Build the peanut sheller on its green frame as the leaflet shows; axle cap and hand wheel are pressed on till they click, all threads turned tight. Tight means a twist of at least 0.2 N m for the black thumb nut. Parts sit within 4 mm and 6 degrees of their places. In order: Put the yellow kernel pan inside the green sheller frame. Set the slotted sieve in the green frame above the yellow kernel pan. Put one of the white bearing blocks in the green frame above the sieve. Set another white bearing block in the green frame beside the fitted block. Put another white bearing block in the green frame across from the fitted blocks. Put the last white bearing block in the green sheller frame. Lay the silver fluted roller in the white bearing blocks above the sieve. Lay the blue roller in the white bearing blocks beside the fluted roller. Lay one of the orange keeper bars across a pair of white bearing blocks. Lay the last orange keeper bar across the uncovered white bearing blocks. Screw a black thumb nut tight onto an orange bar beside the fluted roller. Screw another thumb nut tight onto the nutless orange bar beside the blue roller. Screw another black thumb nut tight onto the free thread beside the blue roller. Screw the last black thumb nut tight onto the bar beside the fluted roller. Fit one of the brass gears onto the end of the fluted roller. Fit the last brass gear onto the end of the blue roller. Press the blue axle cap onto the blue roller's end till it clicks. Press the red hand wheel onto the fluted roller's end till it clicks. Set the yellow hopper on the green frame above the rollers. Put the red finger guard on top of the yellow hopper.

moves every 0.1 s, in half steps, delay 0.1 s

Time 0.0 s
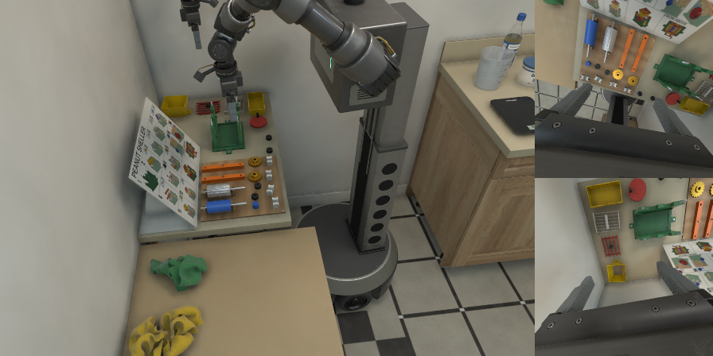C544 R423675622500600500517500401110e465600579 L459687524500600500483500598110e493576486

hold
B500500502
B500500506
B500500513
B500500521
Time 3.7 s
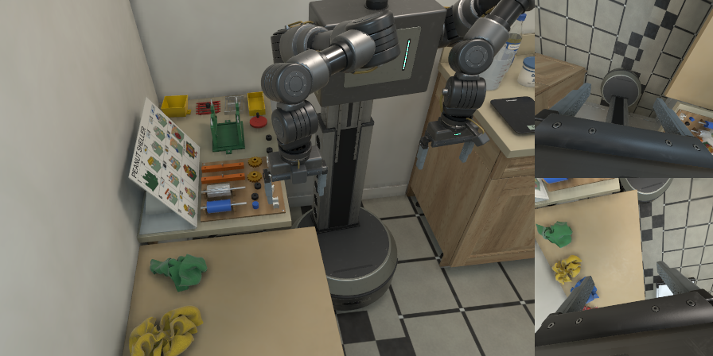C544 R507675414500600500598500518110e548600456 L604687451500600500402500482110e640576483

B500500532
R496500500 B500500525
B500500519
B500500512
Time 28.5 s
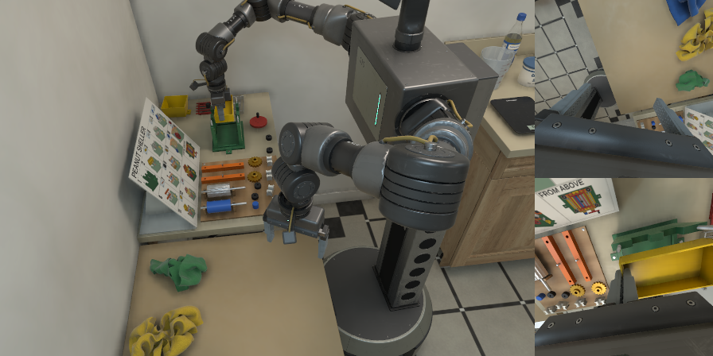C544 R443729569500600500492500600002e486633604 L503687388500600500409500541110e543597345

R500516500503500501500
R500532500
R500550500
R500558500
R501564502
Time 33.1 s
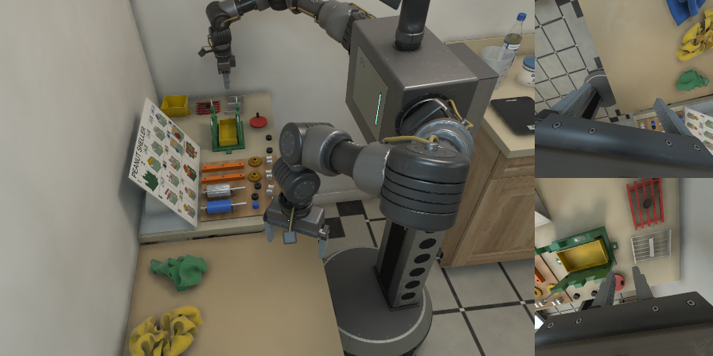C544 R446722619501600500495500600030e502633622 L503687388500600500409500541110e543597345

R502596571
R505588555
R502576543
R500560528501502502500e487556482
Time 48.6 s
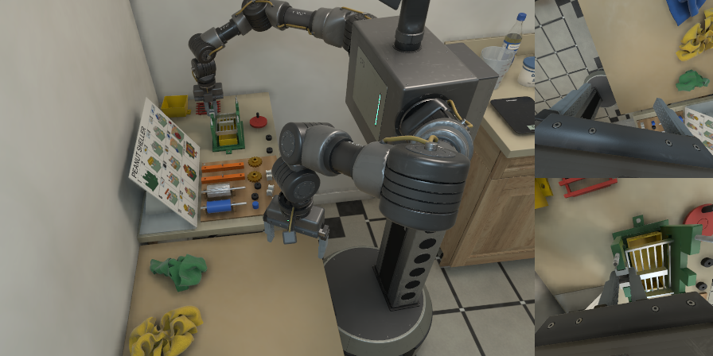C544 R430739592500600500600500509019e484642602 L503687388500600500409500541110e543597345

R500500500
hold
hold
R500484500
R500466500
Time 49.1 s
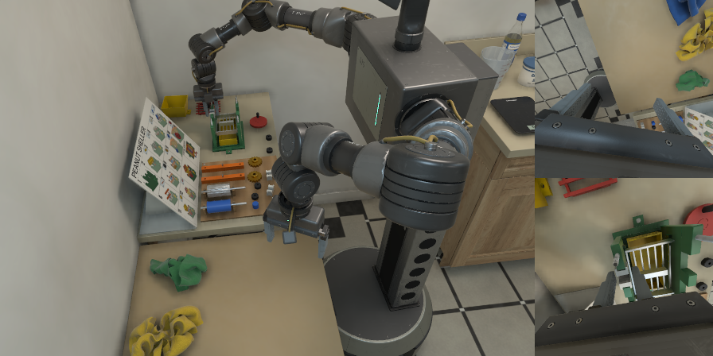C544 R430739592500600500600500509029e484642602 L503687388500600500409500541110e543597345

R500450500
R503444501
R501444502
R500454500e503468501
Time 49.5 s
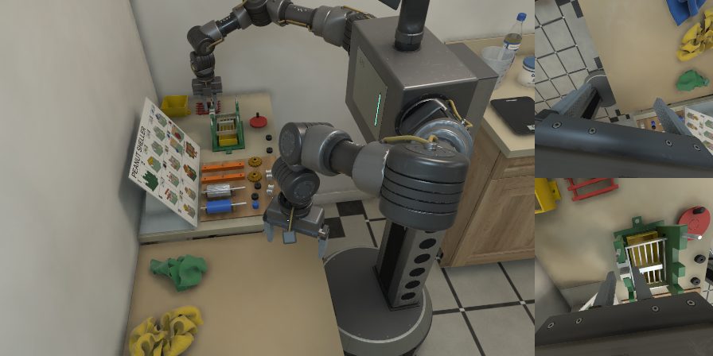C544 R430731592500600500600500509029e485637604 L503687388500600500409500541110e543597345

R500472500
hold
hold
R500500500
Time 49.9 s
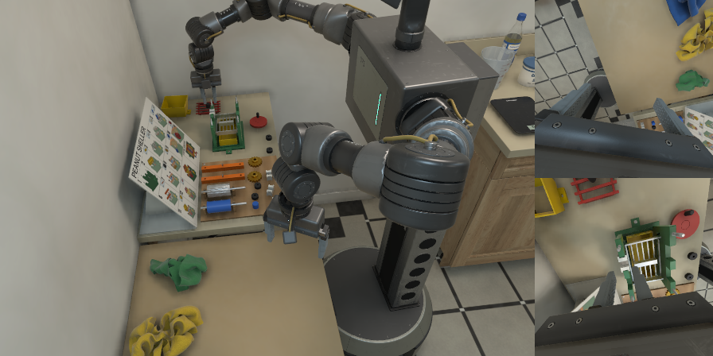C544 R430724592500600500600500509029e486632604 L503687388500600500409500541110e542596345

hold
R509494488500500500497
R522486471
R543484447
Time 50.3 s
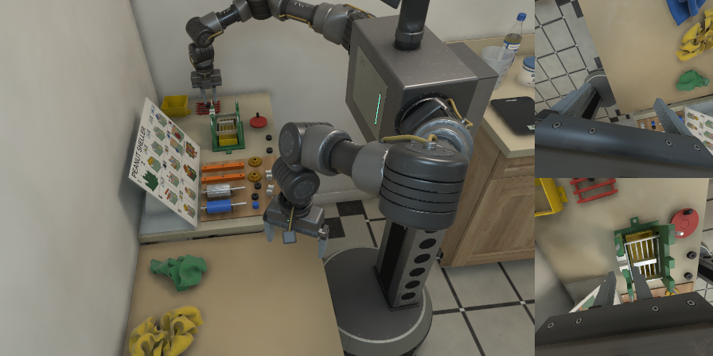C544 R431724591500600500600500509029e486632605 L503687388500600500409500541110e542596345

R563490423
R577496403
R584498394e502492499
R585500392
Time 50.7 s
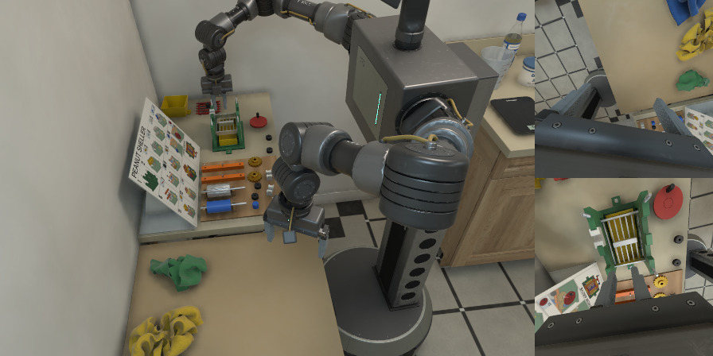C544 R444722575499600500600501509026e489631608 L503687388500600500409500541110e542596345

R585500389
R586504391
R586514391499498498500
R584532394
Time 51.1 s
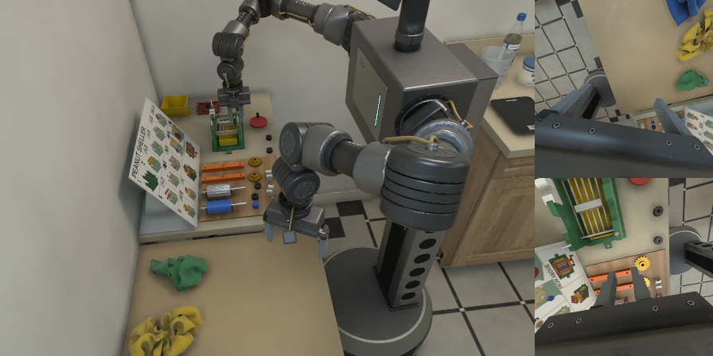C544 R461722553499600500600501509026e486630604 L503687388500600500409500541110e543597345

R580550399e450530420
R571566409
R566576415
R559580428
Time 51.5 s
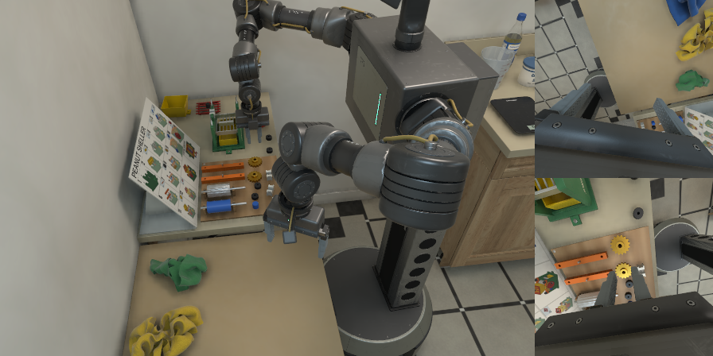C544 R476733533500600501600500509026e477636590 L503687388500600500409500541110e542596345

R549574441
R536564458
R521550473
R512534486
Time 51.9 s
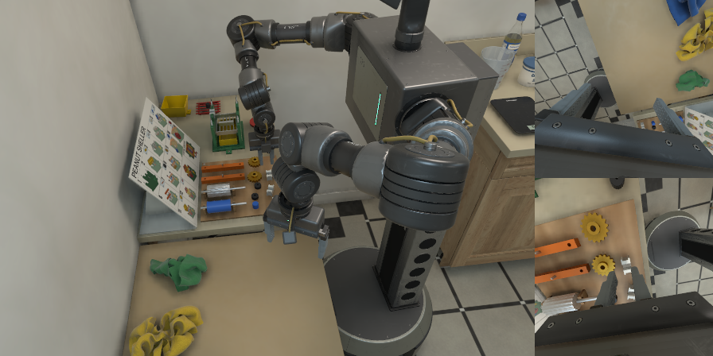C544 R484746523500600500600500510026e472650575 L503687388500600500409500541110e542596345

hold
R502504499
hold
hold
R498514501
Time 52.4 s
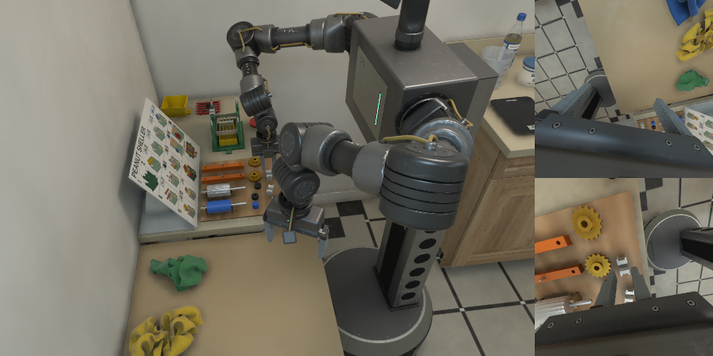C544 R486750521500600500600500510026e471654573 L503687388500600500409500541110e543596345

R498530501
R499540503e502522496
R501538502e502522496
R500534500
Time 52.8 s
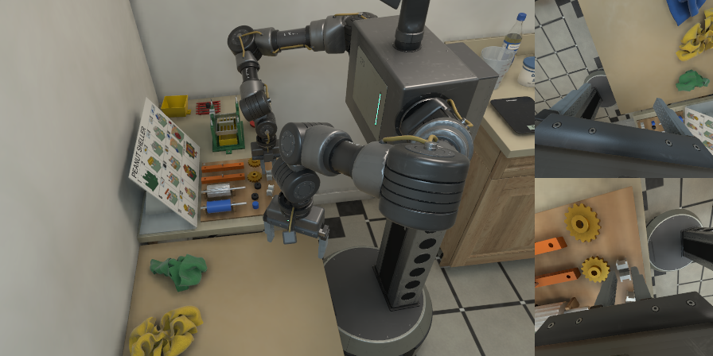C544 R485756521500600500600500509026e472657573 L503687388500600500409500541110e543596345

R502528499
R500514500
hold
hold
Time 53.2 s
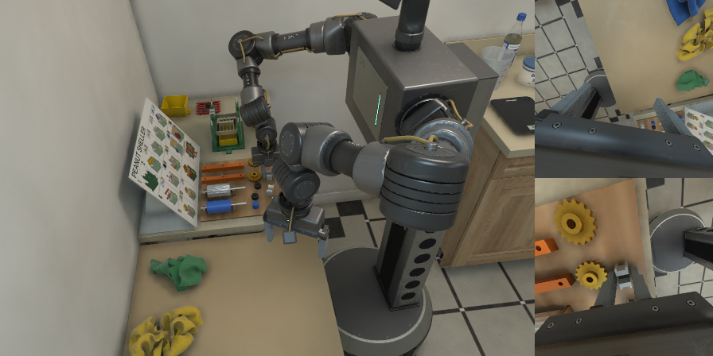C544 R486761521500600500600500510026e472661572 L503687388500600500409500541110e543597345

R500500500500500500474
hold
hold
hold
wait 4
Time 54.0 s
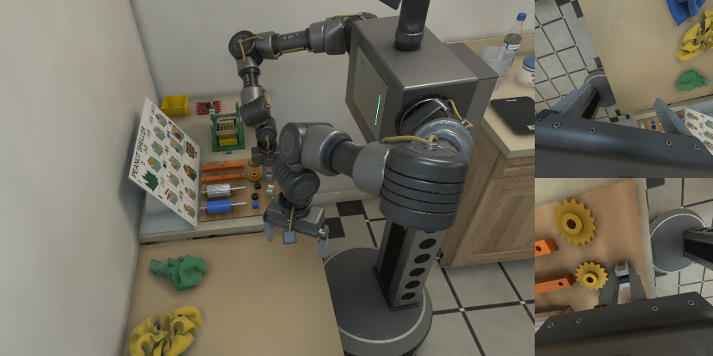C544 R486761521500600500600500510018e472661572 L503687388500600500409500541110e543597345

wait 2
R500474500
R500446500
R500414500
R500396500
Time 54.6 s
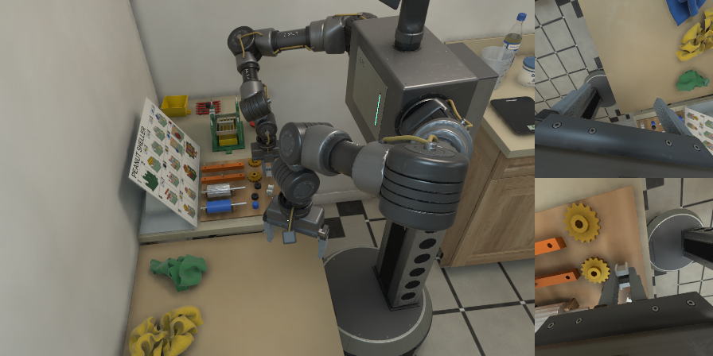C544 R486754521500600500600500510018e472658573 L503687388500600500409500541110e543596345

R496380505e494400510
R488378514e503382512
R466394537501500502500e516384539
R443418561500500507500e533412571
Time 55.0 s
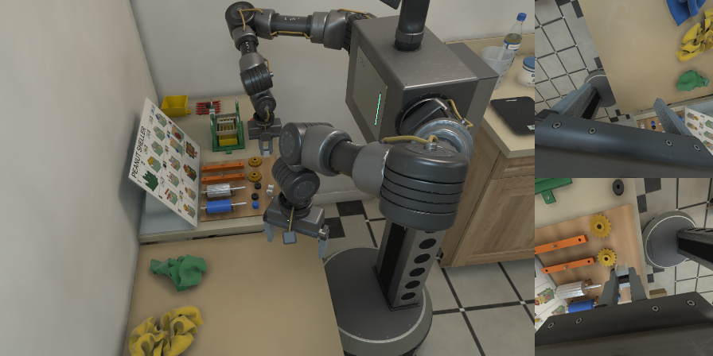C544 R484733522499600500600501510018e471638575 L503687388500600500409500541110e543596345

R425442582499502510500
R415462592499502510500
R413480596499500510500
R410488595499500510500
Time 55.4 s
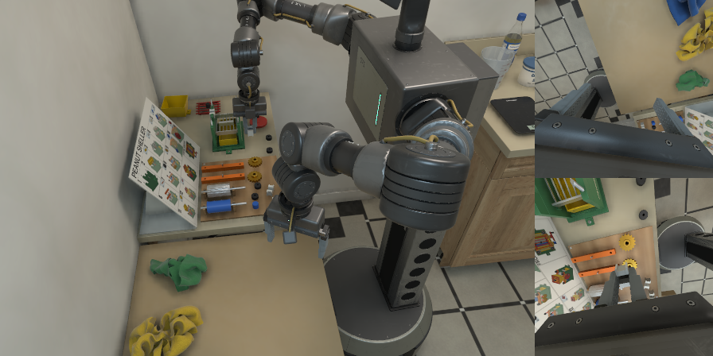C544 R469720539493600499599507509018e479626592 L503687388500600500409500541110e543597345

R412494594501500509500e542500563
R412498594501500509500e537508555
R412500594500500512500e535514547
R412502594500502512500
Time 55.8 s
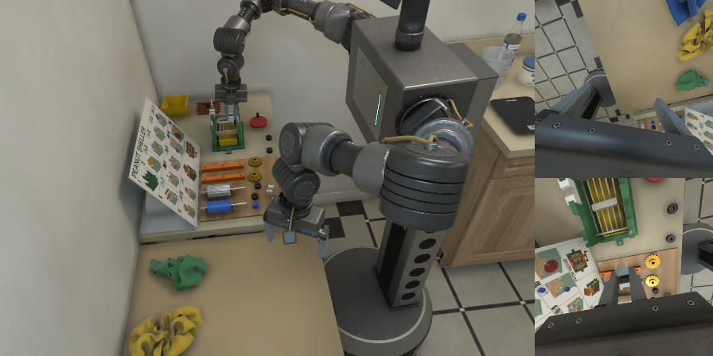C544 R451719558488599499599512509018e488627606 L503687388500600500409500541110e543596345

R415508592499502510500
R420514585499500510500
R442538560501500509500
R467554534
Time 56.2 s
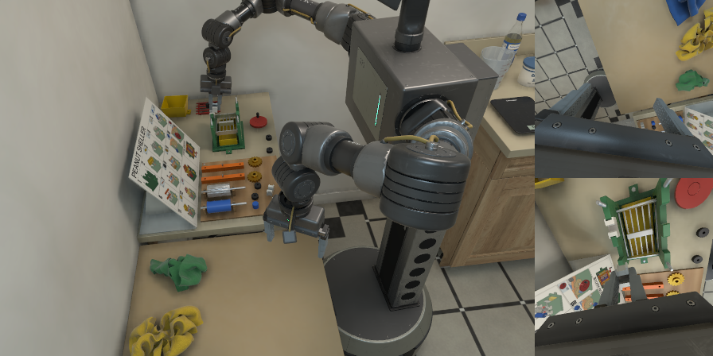C544 R435721576481598498598519509018e493630612 L503687388499600500409500541110e543597345

R487556513
R495546503
R499526498
R501510497
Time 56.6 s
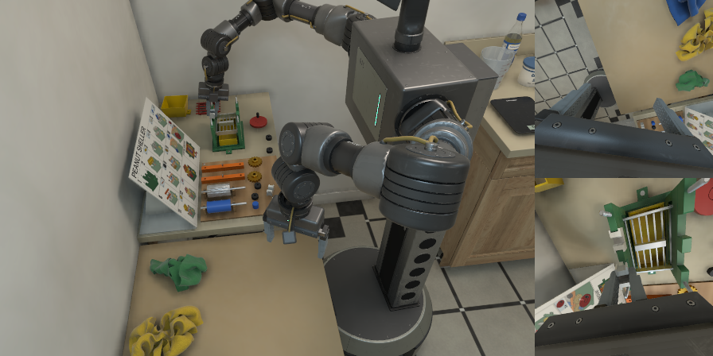C544 R432731579480598498598520508018e491636612 L503687388500600500409500541110e543597345

hold
R502500499
hold
R500504500
R500510500501500502500
